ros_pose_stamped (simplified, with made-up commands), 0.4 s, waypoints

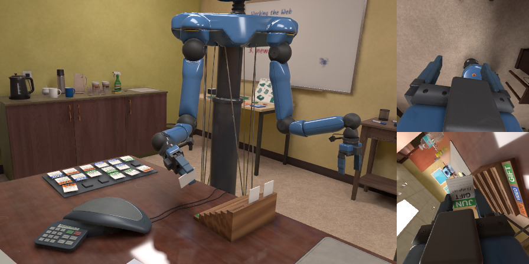R 635 -259 164, 82 48 -31, -44 19 -88, 53. L 384 490 88, 8 7 -99, 38 -93 -4, 94. Base. Camera 1681 -334 598, -96 9 -25, 9 100 3
right_pose: {position: {x: 0.6345, y: -0.2586, z: 0.1642}, orientation: {x: -0.610, y: 0.531, z: -0.187, w: 0.558}}
right_gripper: {position: 0.0532}
left_pose: {position: {x: 0.3840, y: 0.4896, z: 0.0877}, orientation: {x: -0.980, y: -0.191, z: -0.044, w: 0.028}}
left_gripper: {position: 0.0940}
base: {forward: 0.0000, left: 0.0000, turn_left: 0.000}

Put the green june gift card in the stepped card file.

right_pose: {position: {x: 0.7097, y: -0.1665, z: 0.1825}, orientation: {x: -0.380, y: 0.653, z: 0.051, w: 0.652}}
right_gripper: {position: 0.0484}
left_pose: {position: {x: 0.3840, y: 0.4896, z: 0.0876}, orientation: {x: -0.980, y: -0.191, z: -0.044, w: 0.028}}
base: {forward: 0.0000, left: 0.0002, turn_left: 0.000}
